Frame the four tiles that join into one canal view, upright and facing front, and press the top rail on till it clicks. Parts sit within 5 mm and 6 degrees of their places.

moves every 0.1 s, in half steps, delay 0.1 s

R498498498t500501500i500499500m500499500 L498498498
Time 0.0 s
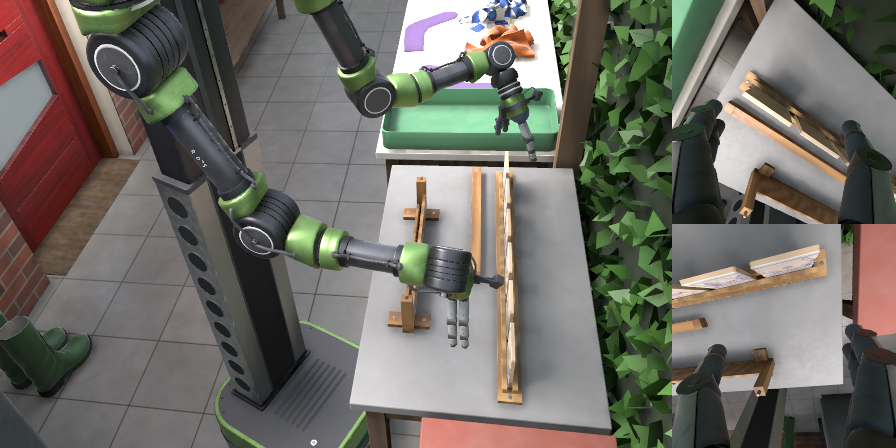C542 R537757460511599507475509404126t500425646i512574647m488574647e445695468 L591757601514599503538498407126t500575645i512426647m488426647e496699584

R495496491500502498500 L497496490500502498500
R491494475499506494500 L496492474497506496500
R480488444496512486500t500504501i500497501m500497501 L492484443493516491500
R467480410493520479500t500514504i500489503m500489503 L487472405490526485500
R453470379490528473500t500504500i500496500m500496500 L478462372485536482500
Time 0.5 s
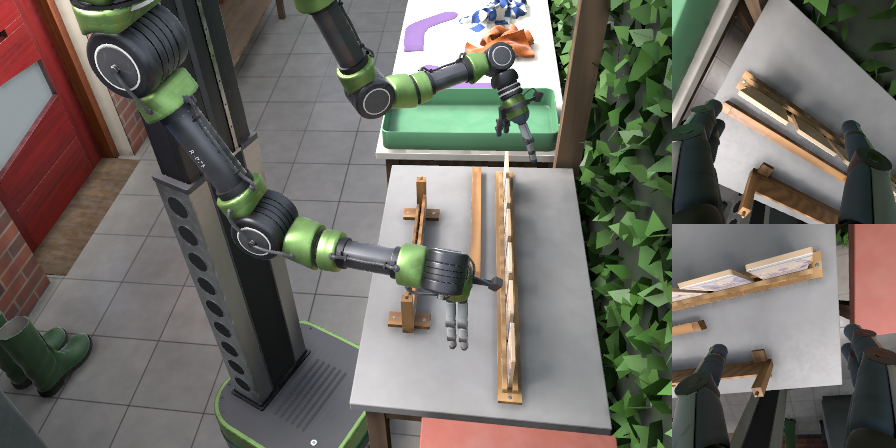C542 R537757458513599506474509404126t500426646i512572647m488572647e443695468 L591757599514599502536497407126t500575645i512426647m488426647e495699583

R439460363488532469500i500501499m500501499 L469454351483542478500
R428452357485536468500t500509501i500494501m500494501 L458448344481544476500
R418446360483536468500t500500499i500499499m500499499 L450444343480546474500
R409440367480536468500t500501499i500498499m500498499 L441440347478546475500
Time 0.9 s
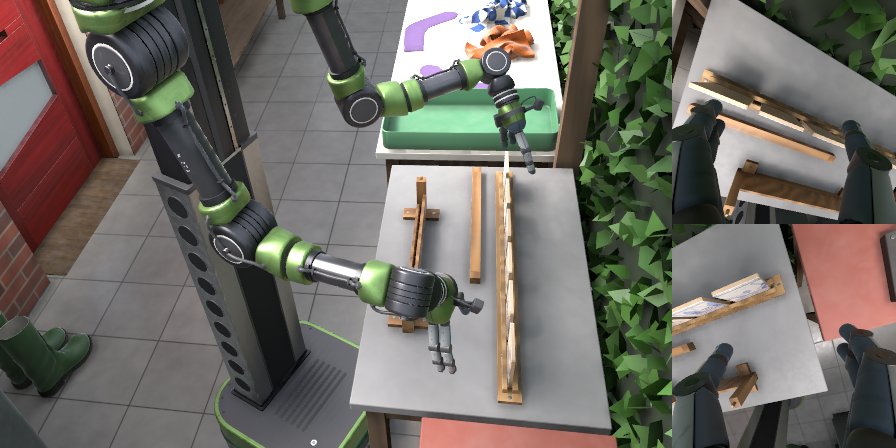C542 R529751438529596497460509409116t500434647i512567648m488567648e431699467 L587751577524596490515486402126t500575645i512426647m488426647e487702579

R402436374478536471500t500499498i500500498m500500498 L433436352479546477500
R393430383476536473500i500498499m500498499 L426432357477546477500
R388426392476536473500t500503499i500496499m500496499 L416430362477548477500
R384422403474536475500t500504500i500496500m500496500 L409428367477548477500
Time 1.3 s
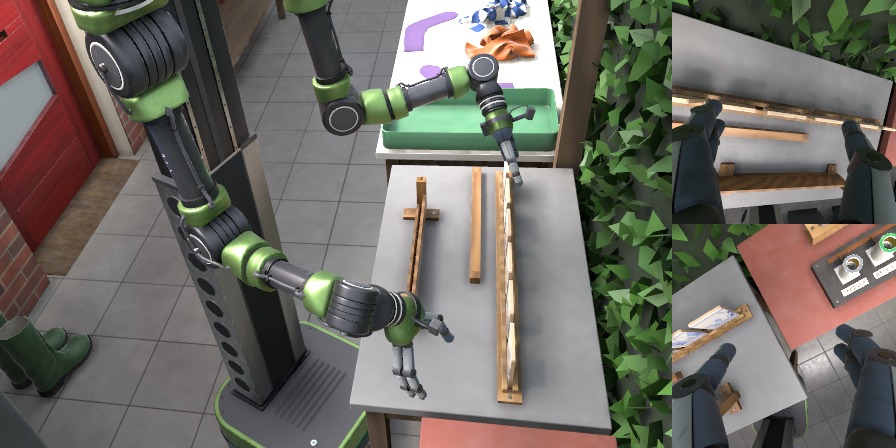C542 R515742418542589481445508417110t500437646i512563647m488563647e418702471 L578741554532591473489475404126t500575645i512426647m488426647e477703575

R379418412472536476500t500504500i500495500m500495500 L402426374477546477500
R374412422473536478500t500505500i500495500m500495500 L395422383475546477500
R372408433471536480500t500504500i500495500m500495500 L390420390475546477500
R371404443471536482500t500504500i500495500m500495500 L385416399475546477500
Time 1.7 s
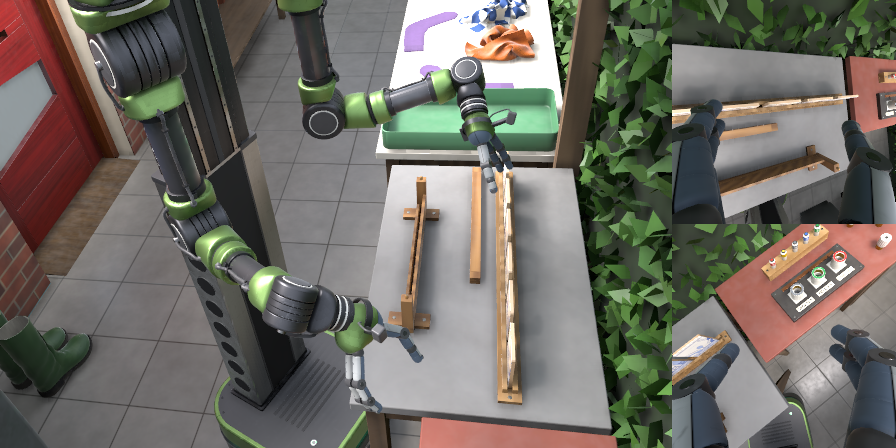C542 R498730403547579461431506428100t500441646i512558647m488558647e408704480 L564730533534583455463468413126t500575645i512426647m488426647e466704574

R370400451470536484500t500504500i500495500m500495500 L380416407475546477500
R372400461470534486500t500504500i500495500m500495500 L378416418475544479500
R375400471470534486500t500504500i500495500m500495500 L377418426475542481500
R395412482474530489500t500505500i500495500m500495500 L391428442478536485500
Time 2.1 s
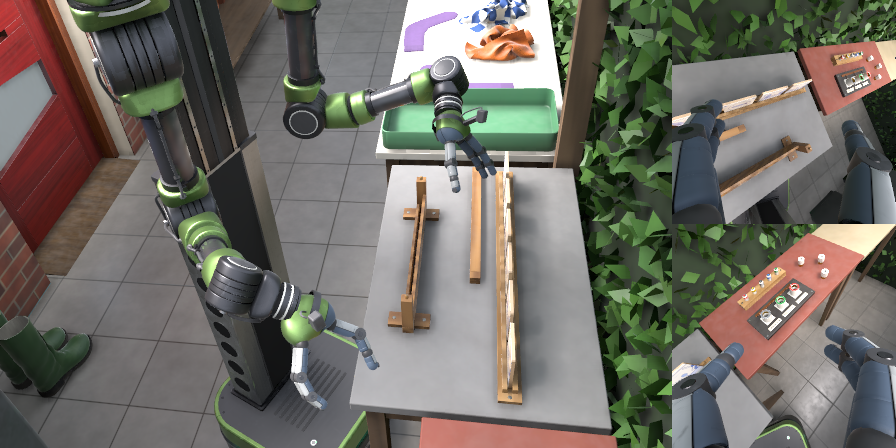C542 R480716395546569444421503439090t500445646i512553646m488553646e403703491 L549719519531573439442464427126t500575645i512426647m488426647e456703575

R418430491479522493500t500505500i500496500m500496500 L416444459482528488500
R447454497485514496500t500515499i500488500m500488500 L444462475487520492500
Rt500501500i500499500m500499500
R488490500i500502500m500502500
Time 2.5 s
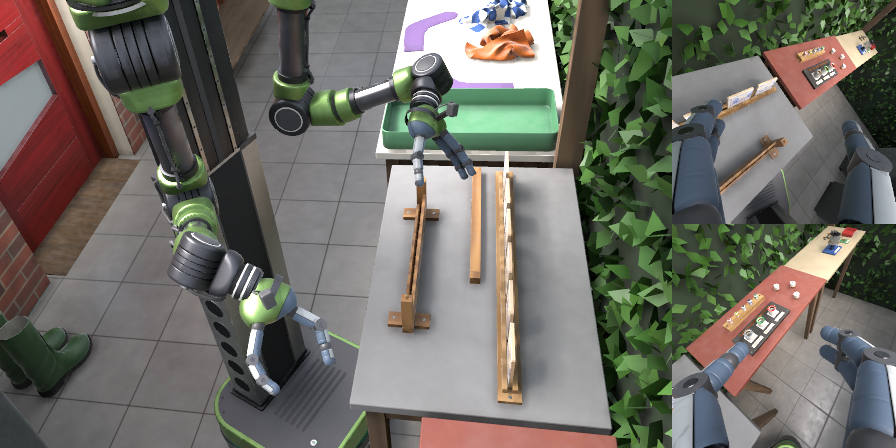C542 R463702391540557428412500452075t500454646i512546646m488546646e402702500 L531707510524563426426462444126t500575645i512426647m488426647e450702577

hold
R498498500500502500500
hold
hold
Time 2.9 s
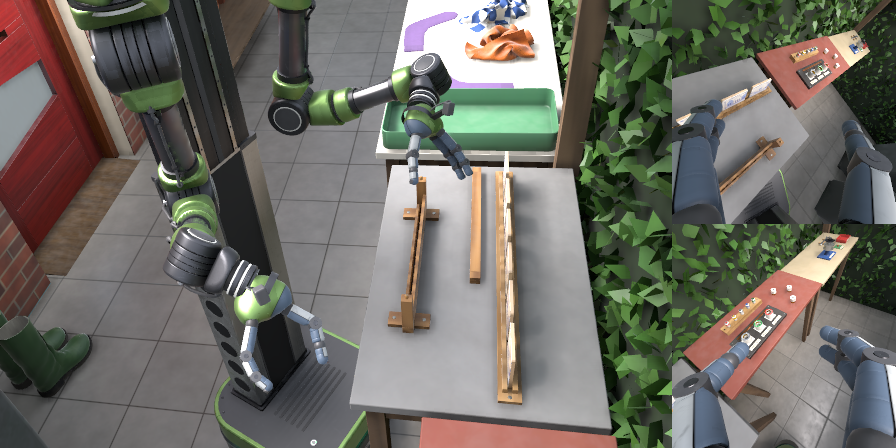C542 R462701391539556427412500453078t500452646i512547647m488547647e402701501 L530706509523561424425462446126t500575645i512426647m488426647e449702577

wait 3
L498498502
hold
L496498503
hold
hold
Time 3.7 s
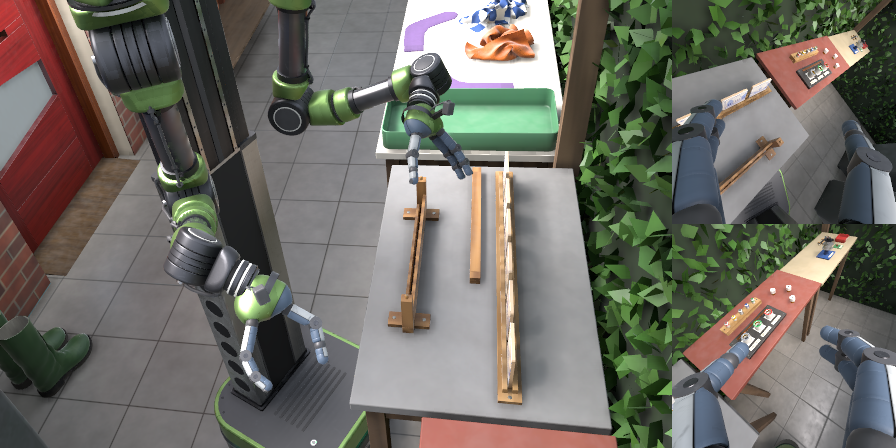C542 R462701391538556427411500454079t500451646i512547646m488547646e401701501 L530706509523561424425462446126t500575645i512426647m488426647e449702577

hold
hold
B498503504
B492511514
B483522528
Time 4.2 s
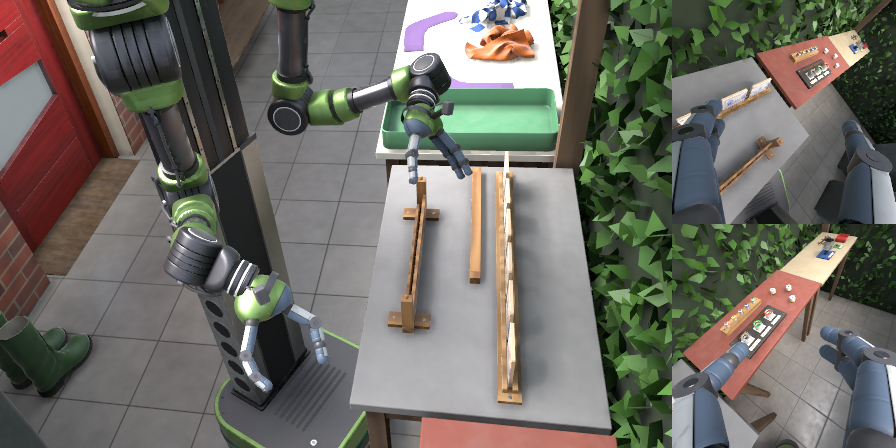C542 R462701391538556427412500453079t500451646i512547646m488547646e402701501 L530706510523561424425462446126t500575645i512426647m488426647e449702578

R498494512 L500498512500500500500 B474533542
B467541553
B462547561
B459550566
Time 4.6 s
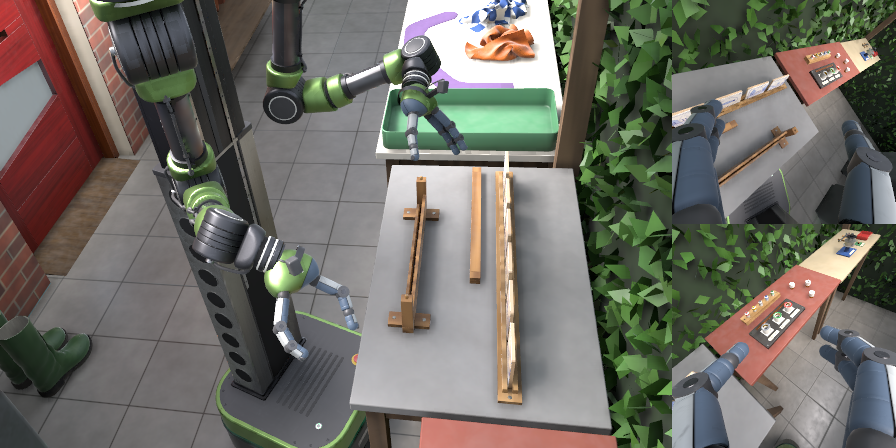C542 R477702411546556432417500444079t500451646i512547646m488547646e404701515 L531706536531562428431462438126t500575645i512426647m488426647e443702595

B459551568
B460549565
B464544559
B470538550
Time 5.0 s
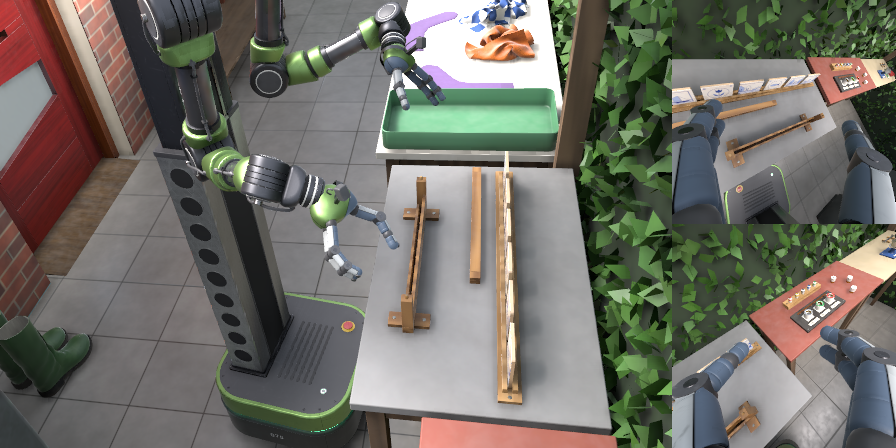C542 R496701453558556441429499429079t500451646i512547646m488547646e405701538 L526706586544562435444462426126t500575645i512426647m488426647e428702625

B477529539
B485519526
B494509513
B501510511
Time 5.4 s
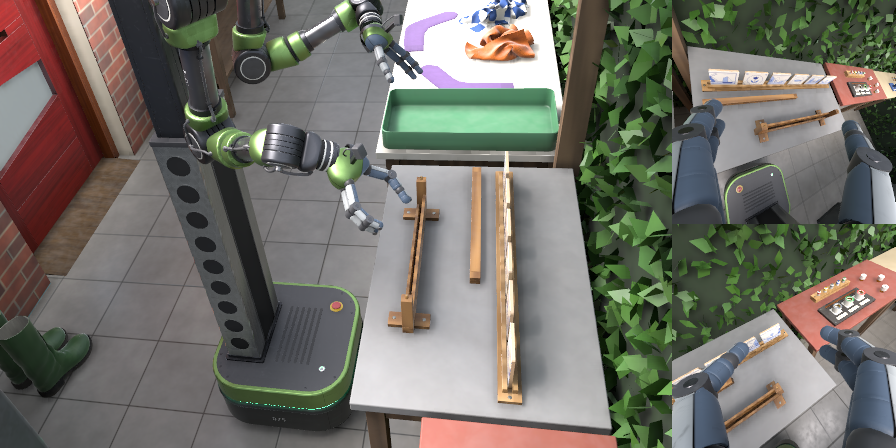C542 R503700479565556448438499422079t500451646i512547646m488547646e404701552 L517706614551561440453462420126t500575645i512426647m488426647e416702642

B504521523
B504536540
B505548553
B505555560
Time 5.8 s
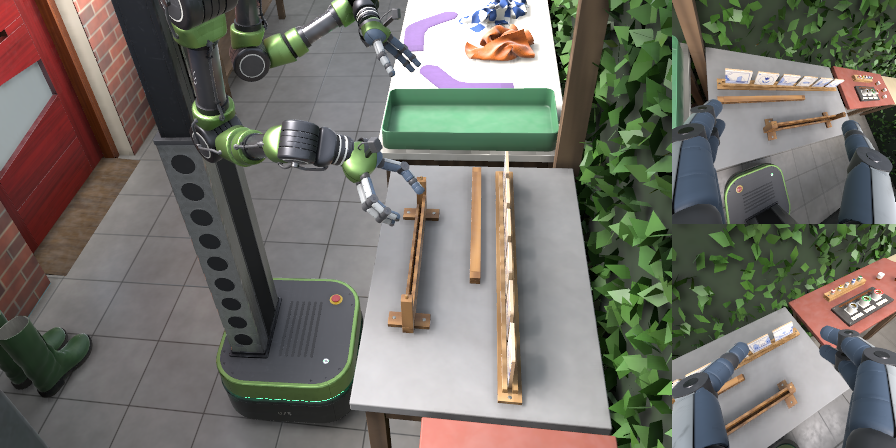C542 R513702488568557454443501418079t500451646i512547646m488547646e409701560 L518706624555562445459463417126t500575645i512426647m488426647e415702650

B505556562
B504551557
B504540545
B503525529
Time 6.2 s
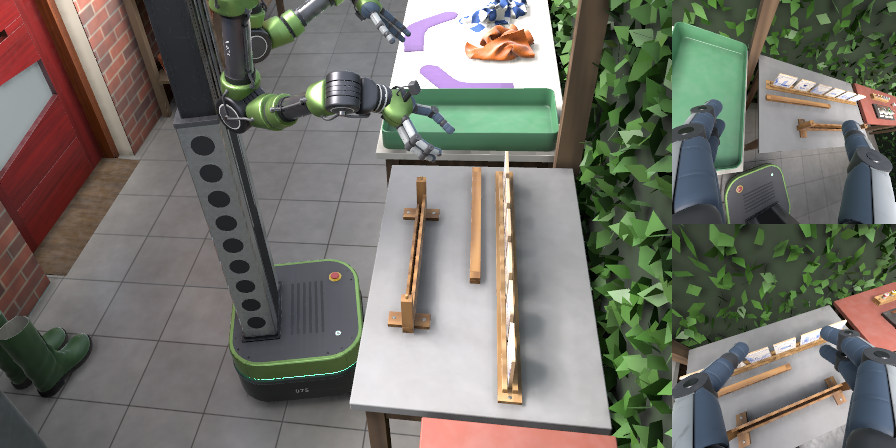C542 R535701536575556465458499409079t500451646i512547646m488547646e419701583 L516707671564561454473461412126t500575645i512426647m488426647e411702673

B501509512
hold
hold
hold
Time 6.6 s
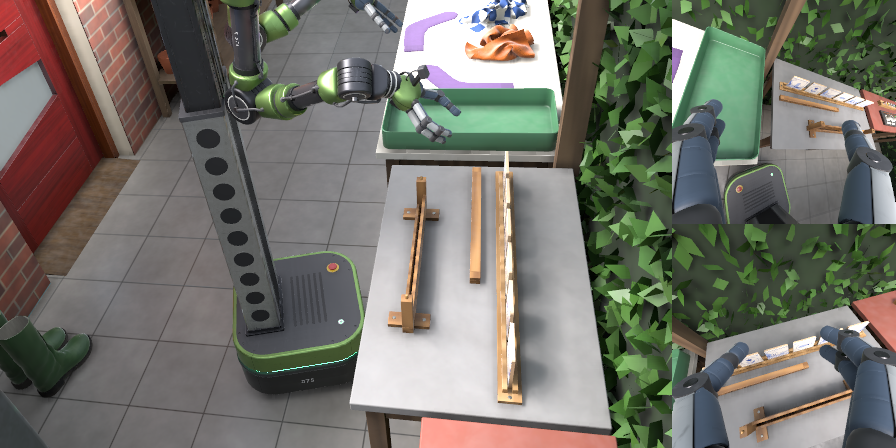C542 R539701546577556469463500407079t500451646i512547646m488547646e422702590 L513706680566562457478462410126t500575645i512426647m488426647e408702679

hold
hold
hold
hold
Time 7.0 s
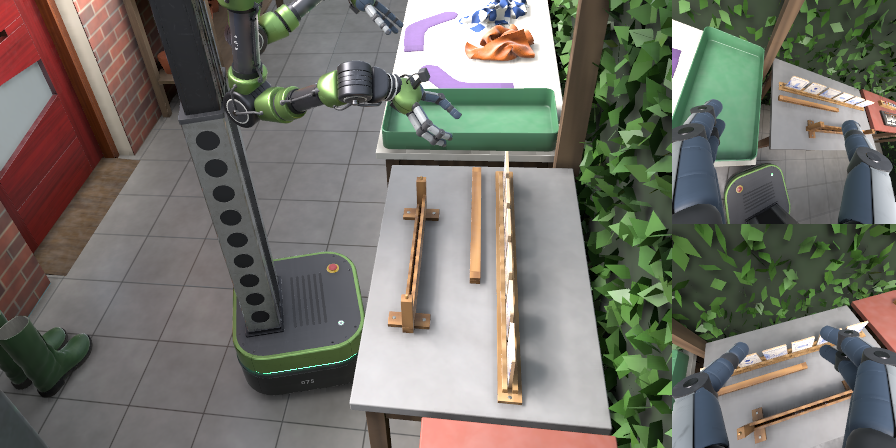C542 R539701545577556469463500407079t500451646i512547646m488547646e422701590 L514706679566562458478462410126t500575645i512426647m488426647e408702679

hold
hold
hold
hold
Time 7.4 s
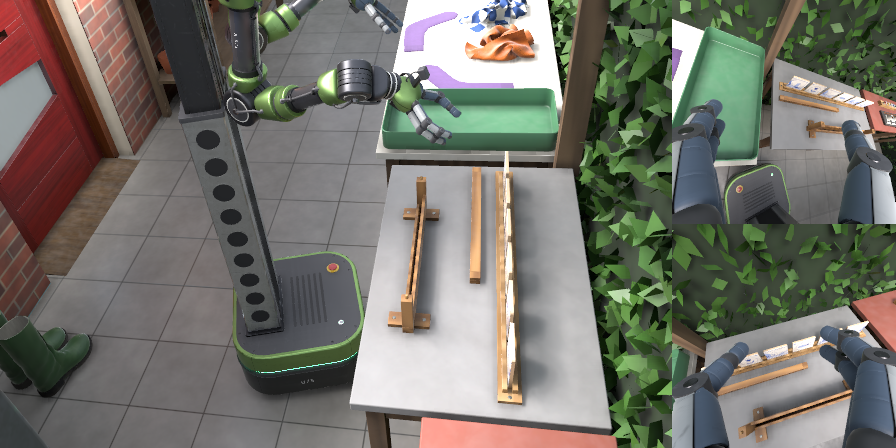C542 R539701546577556469463500407079t500451646i512547646m488547646e422701590 L514706680566562457478462410126t500575645i512426647m488426647e408702679

hold
hold
R498502500 L498502500
R498510500e500512500 L498510500e500512500
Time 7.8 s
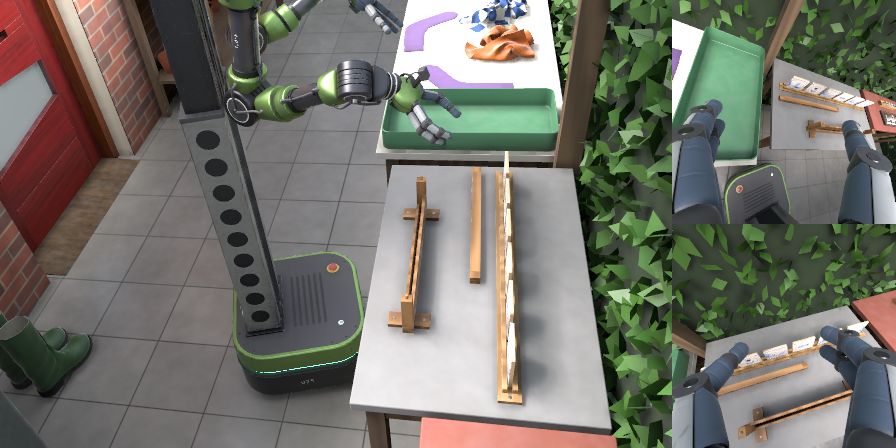C542 R539701546577556469463500407079t500451646i512547646m488547646e422701590 L514706680566562457478462410126t500575645i512426647m488426647e408702679

R498524498e500524500 L498522498e500524500
R498538500e500540500 L498538498e500540500
R498550500e500550500 L498550500e500550500
R498562500e496556503 L498564500e498556498
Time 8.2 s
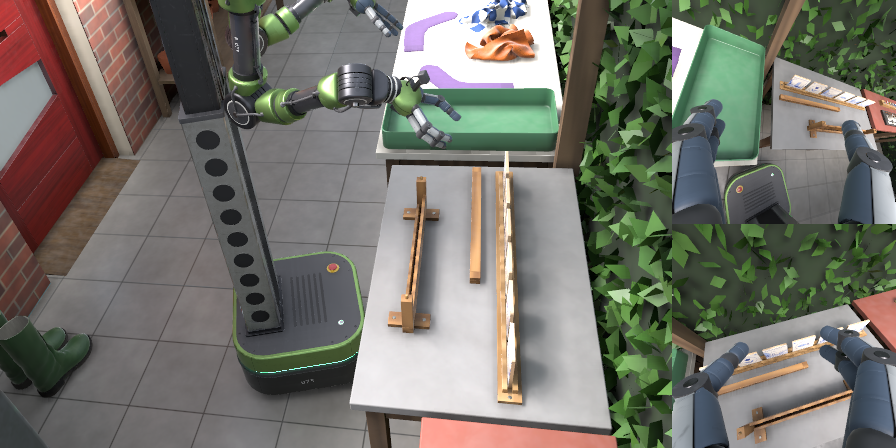C542 R539704546577556469463500407079t500451646i512547646m488547646e422704590 L514709680566562457478462410126t500575645i512426647m488426647e408704679

R498568500e496558503 L498570500e498558498
R498566500e496558503 L498568500e498558498
R498562500e498558500 L498562500e500558500
R498560500e500558500 L498558500e500558500
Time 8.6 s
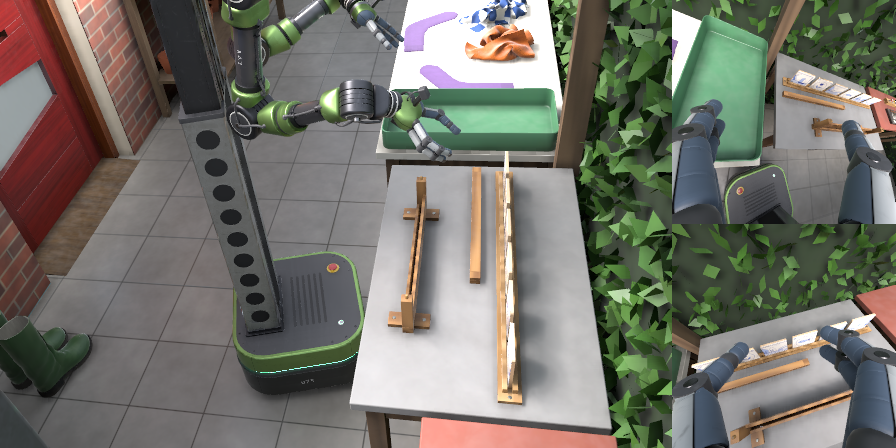C542 R539714546577556469463500407079t500451646i512547646m488547646e421713590 L514719680566562457478462410126t500575645i512426647m488426647e408713679

R498556500e500558500 L498556500e500558500
R498556500e500558500 L498556500e500558500
R498554500e502558500 L498554500e500558500
R498556498e502558500 L498556500e500558500
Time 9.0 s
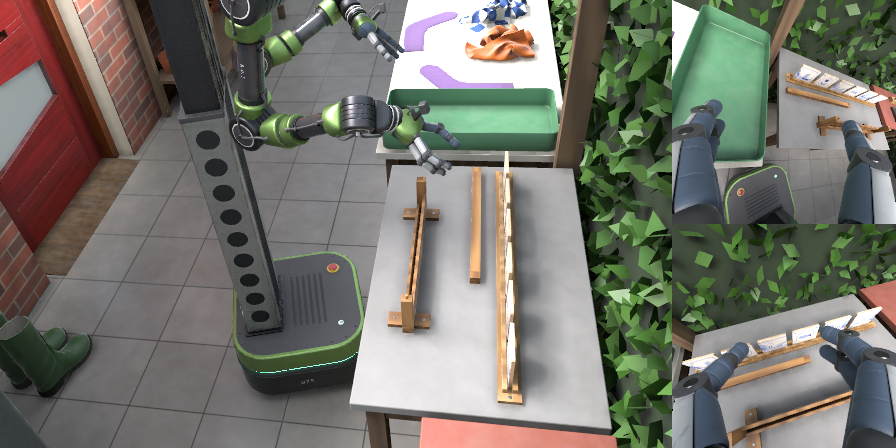C542 R539723546577556469463500407079t500451646i512547646m488547646e421721590 L514728680566562457478462410126t500575645i512426647m488426647e408722679

R498558498e500558500 L498558500e500558500
R498556498e502558500 L498556500e500558500
R498556500e500558500 L498556500e500558500
R498556500e500558500 L498556498e500558500
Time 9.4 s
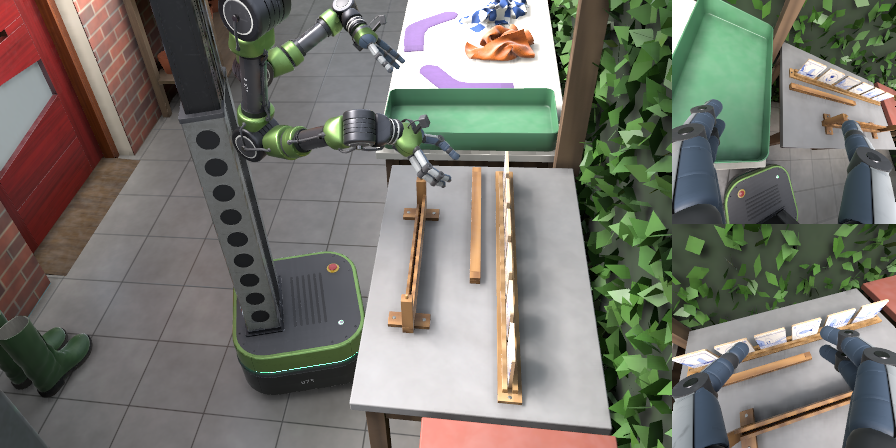C542 R539732546577556469463500407079t500451646i512547646m488547646e421730590 L514737680566562457478462410126t500575645i512426647m488426647e408731679

R498554500e500558500 L498556498e500558500
R498554500e502558500 L498556498e500558500
R498556500e500558500 L498558500e500558500
R498556500e500558500 L498556500e500558500
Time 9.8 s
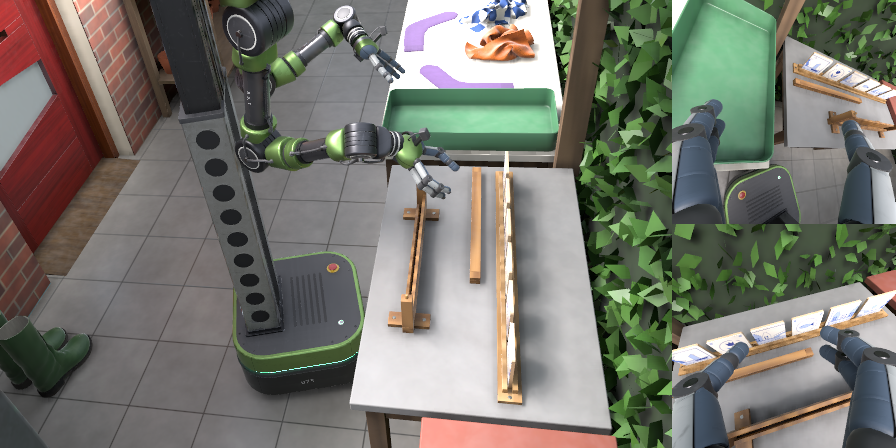C542 R539741546577556469463500407079t500451646i512547646m488547646e421739590 L514746680566562457478462410126t500575645i512426647m488426647e408739679

R498552500e502558498 L498552500e502558502
R498544500e506560497 L498542500e504558501
R500530500e506546497 L500530500e504546501
hold
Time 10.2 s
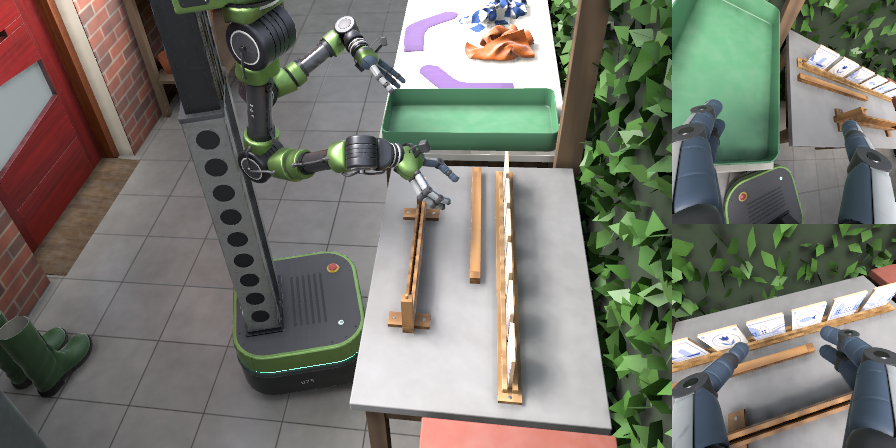C542 R539749546577556469463500407079t500451646i512547646m488547646e421748590 L514754680566562457478462410126t500575645i512426647m488426647e408748679

hold
R498504500
hold
hold
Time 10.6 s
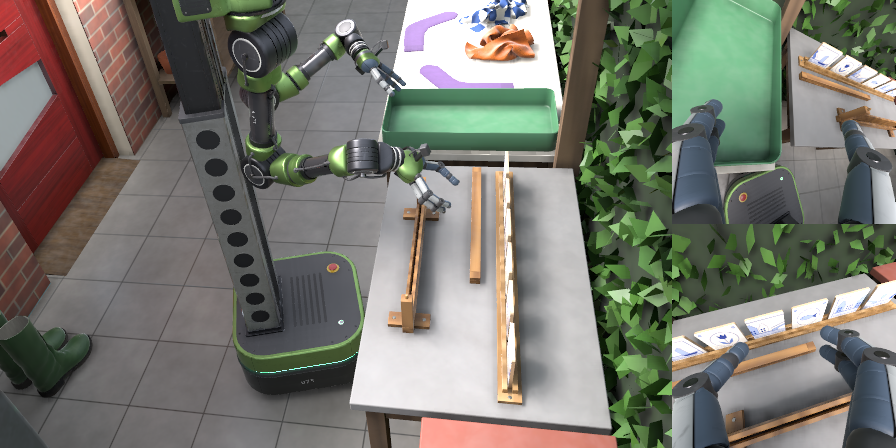C542 R539751546577556469463500407079t500451646i512547646m488547646e422751590 L514756680566562457478462410126t500575645i512426647m488426647e408752679

hold
R512490496501500492500t500501500i500499500m500499500
R529478494500500482500t500502500i500498500m500498500
R558452484501502465500t500506500i500495500m500495500
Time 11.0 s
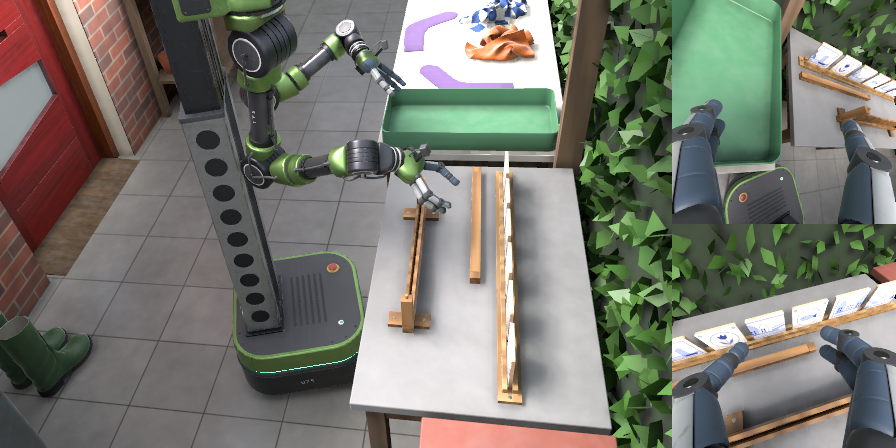C542 R540750546578555469463501407079t500452646i512547646m488547646e422751590 L514756680566562457478462410126t500575645i512426647m488426647e408752679

R585430474501504449500t500503500i500497500m500497500 L498500500
R601406456503512435500t500508499i500494500m500494500
R604394437506520426500t500518497i500485499m500485499
R597390416508530424500t500504500i500497500m500497500
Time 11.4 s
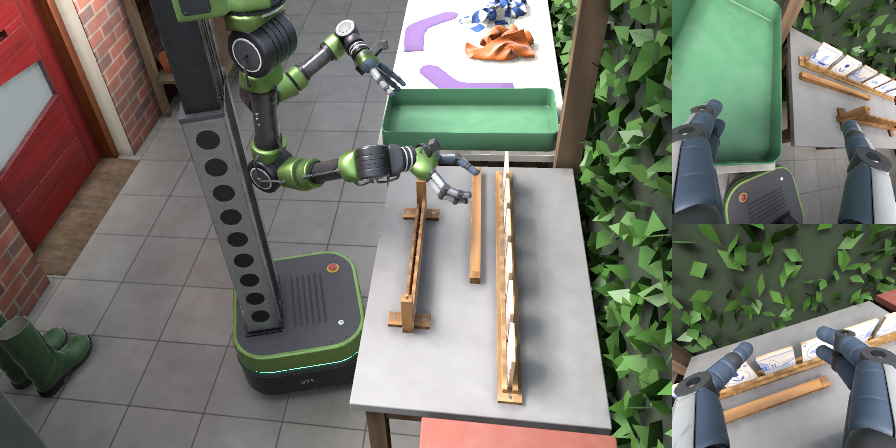C542 R553740542588534467462511408066t500458645i512542646m488542646e427752586 L514756680566562457478462410126t500575645i512426647m488426647e408752679

R587394395512538424500t500512499i500489499m500489499
R571410373515550431500t500495501i500502500m500502500
R556430353520560439500t500499500i500500501m500500501
R540462339524570454500t500496501i500501501m500501501
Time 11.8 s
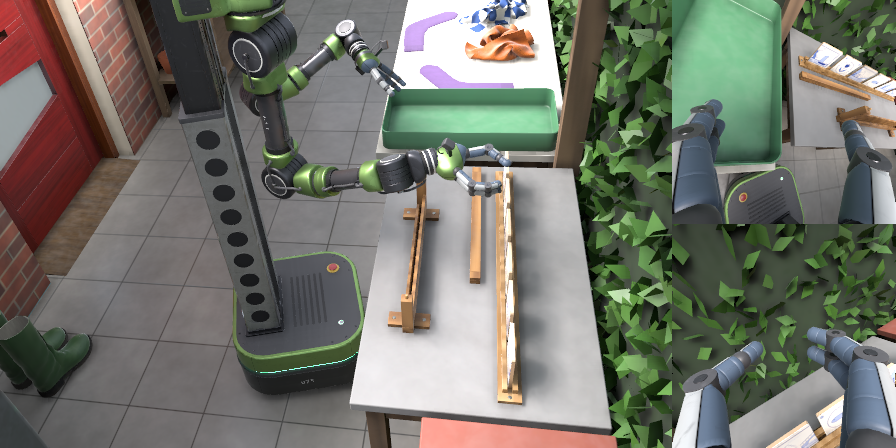C542 R565725528589505454455530416048t500468645i512533646m488533646e436754580 L514756680566562457478462410126t500575645i512426647m488426647e408752679

R528490337530574466500t500502500i500497500m500497500
R515516363528566482500t500509499i500493499m500493499
R506530394525554494500t500503500i500497500m500497500
R501536421522542501500t500510498i500492499m500492499
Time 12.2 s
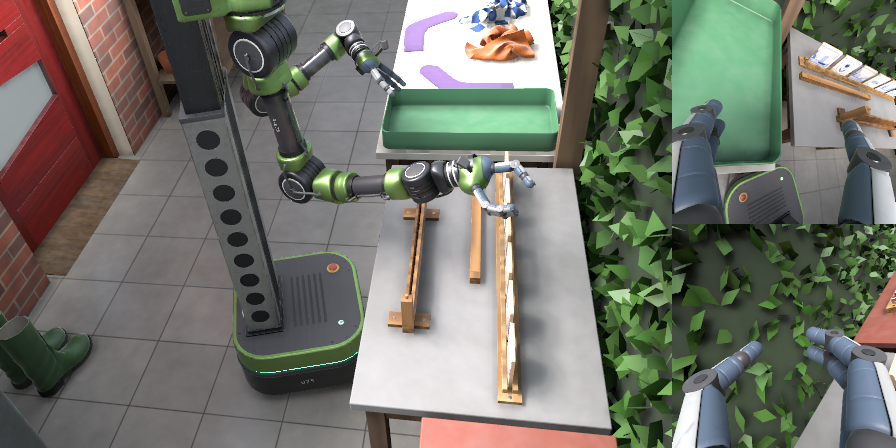C542 R571721501564496423436552444045t500469645i512531646m488531646e448753574 L514756680566562457478462410126t500575645i512426647m488426647e408752679

R499536436519536503500t500497501i500501500m500501500
R500540439521536505500t500499501i500499500m500499500
R499562436526540515500
R499582432534544524500t500502500i500497500m500497500
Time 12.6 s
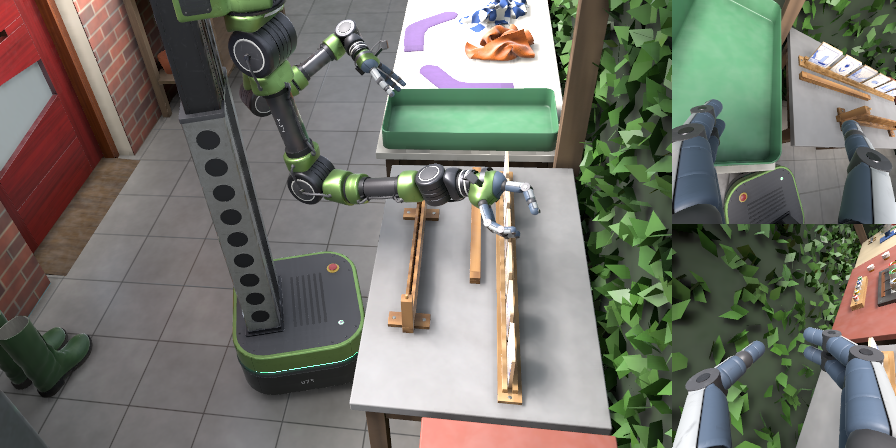C542 R570727490547506412426556464043t500470645i512529646m488529646e454752571 L514756680566562457478462410126t500575645i512426647m488426647e408752679

R497608438539546537500t500507498i500495499m500495499
R497624452545544546500t500502500i500498500m500498500
R494630473548538554500t500505499i500497500m500497500
R493628491549532560500t500515495i500488497m500488497
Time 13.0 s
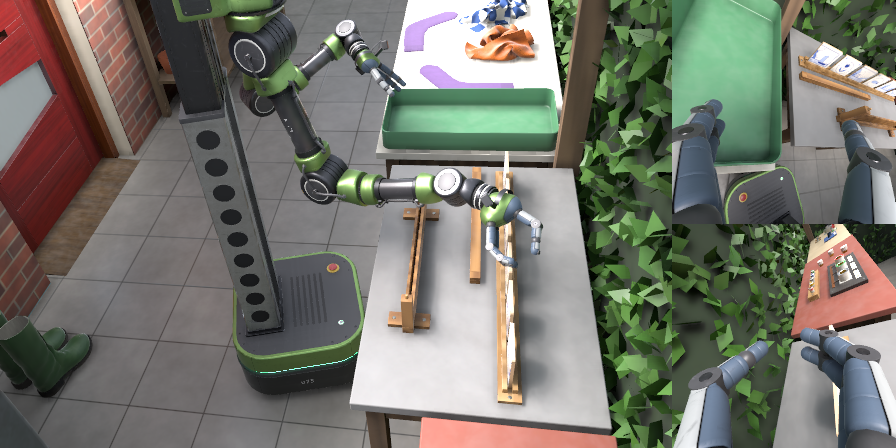C542 R570744481522531407411546494036t500473645i512526646m488526646e463750568 L514756680566562457478462410126t500575645i512426647m488426647e408752679

R491620509549524562500t500503501i500496501m500496501
R491606523547516560500t500508498i500493499m500493499
R492582527539508551500t500495503i500502502m500502502
R491558525530504538500i500502501m500502501
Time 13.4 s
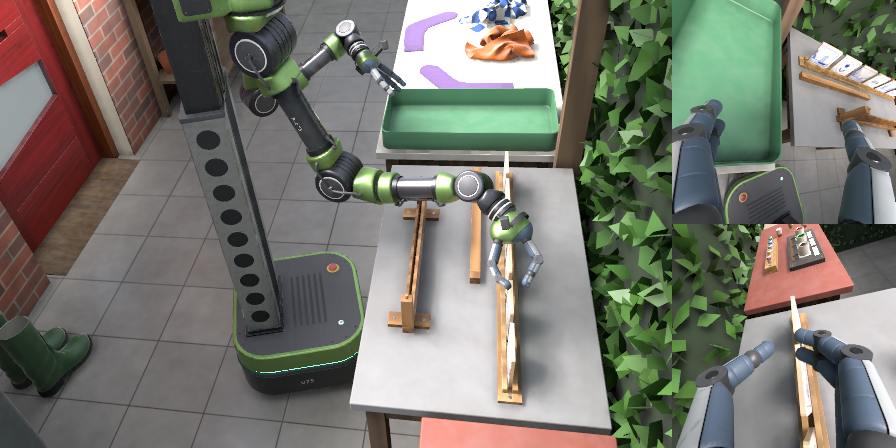C542 R568763481496556417402515514020t500482643i512519646m488519646e473746564 L514756680566562457478462410126t500575645i512426647m488426647e408752679

R494532517517500524500t500495502
R495514511
hold
hold
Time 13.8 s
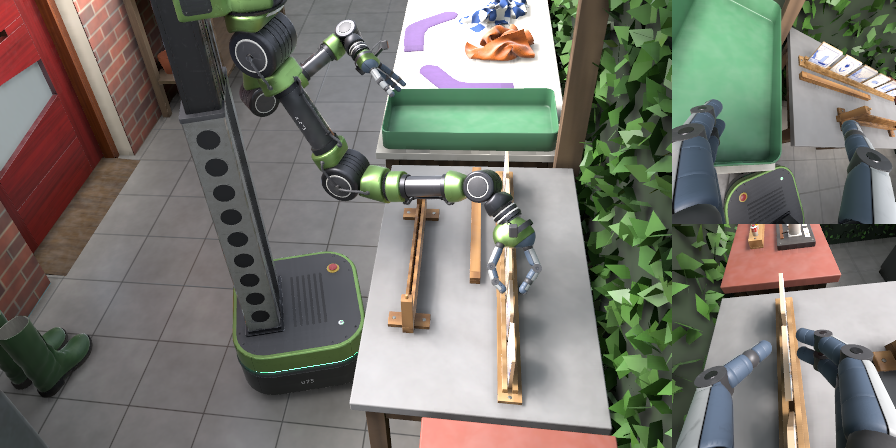C542 R567769484488562423401500516027t500478645i512521647m488521647e477744563 L514756680566562457478462410126t500575645i512426647m488426647e408752679

hold
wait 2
R498514500t500502500i500498500m500498500
R498530498500502500500t500504499i500497499m500497499
R496548501t500503500i500497500m500497500
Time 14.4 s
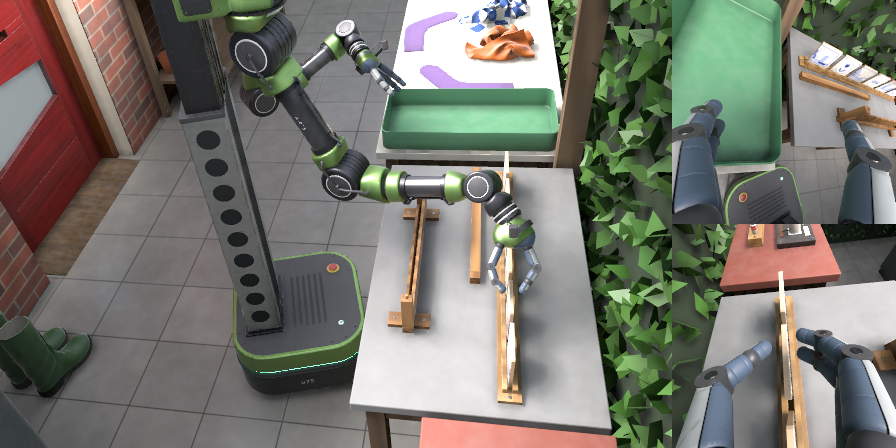C542 R567770484488563423401500515026t500478645i512521647m488521647e477744563 L514756680566562457478462410126t500575645i512426647m488426647e408752679

R498556500t500504500i500495500m500495500
R498554500t500503501
R498548500t500504500i500495500m500495500
R498532500500500498500t500504500i500495500m500495500
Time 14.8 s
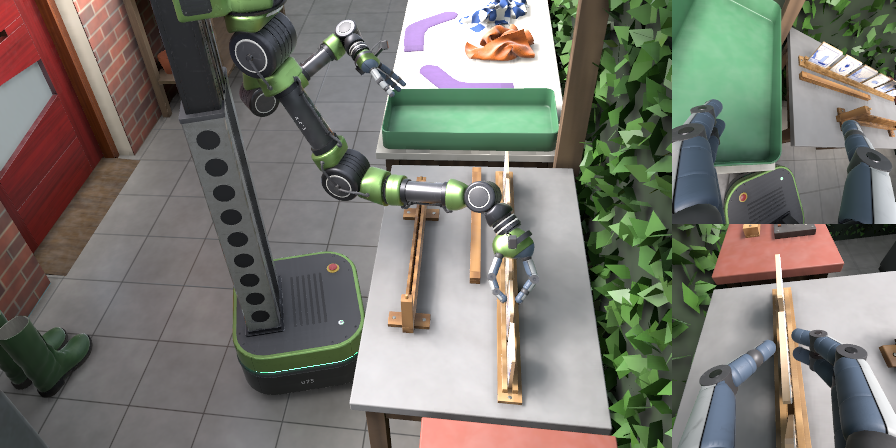C542 R567778484487563423401500516017t500483645i512516646m488516646e477744563 L514756680566562457478462410126t500575645i512426647m488426647e408752679

Rt500505500i500495500m500495500
Rt500505500i500495500m500495500
Rt500505500i500495500m500495500
Rt500505500i500495500m500495500
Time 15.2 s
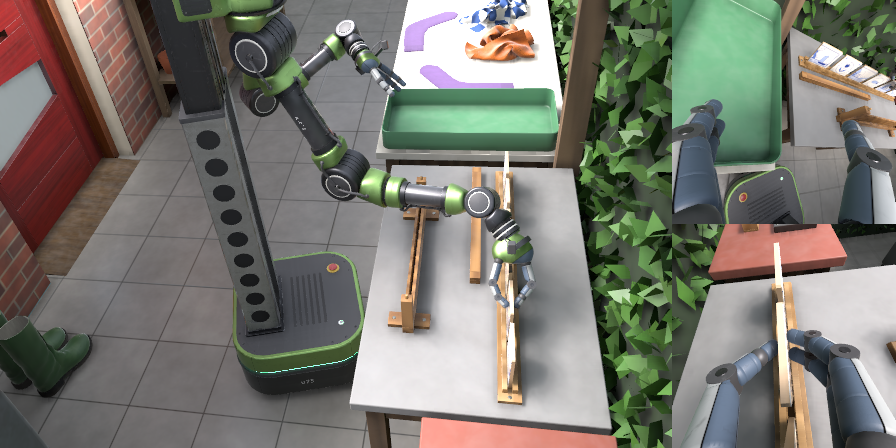C542 R567781484487563423401500516006t500488646i512511647m488511647e477744563 L514756680566562457478462410126t500575645i512426647m488426647e408752679

Rt500505498i500497498m500496498
Rt500512494i500491496m500491496
Rt500519489i500486492m500485492
R498494502t500520489i500484492m500484492
R496474503
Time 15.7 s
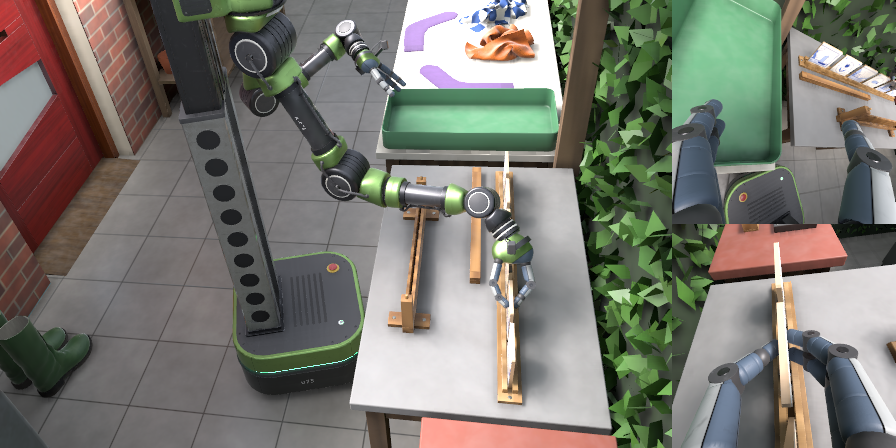C542 R567781484487563423401500516003t500490645i512510646m488510646e477744563 L514756680566562457478462410126t500575645i512426647m488426647e408752679

R495448505i500484493
R482416513
R465396527
R443384544
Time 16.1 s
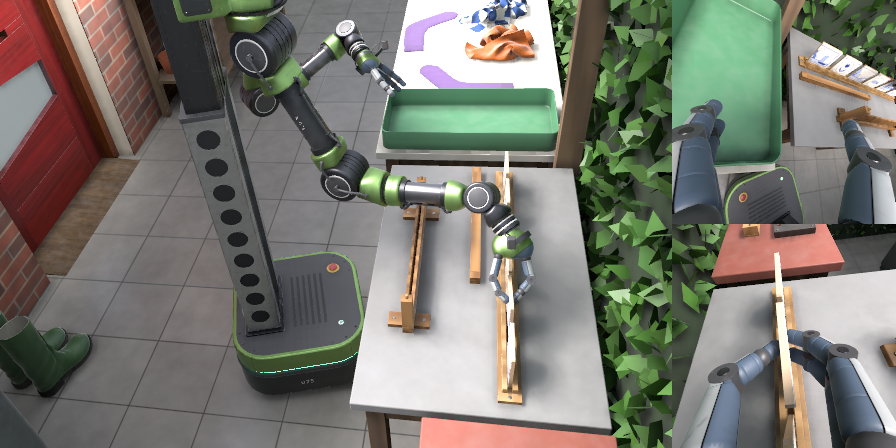C542 R567776485488563423401500516002t500490644i512510646m488509646e476744563 L514756680566562458478462410126t500575645i512426647m488426647e408752679

R430382560
R422394579
R421410600500502502500
R423436618
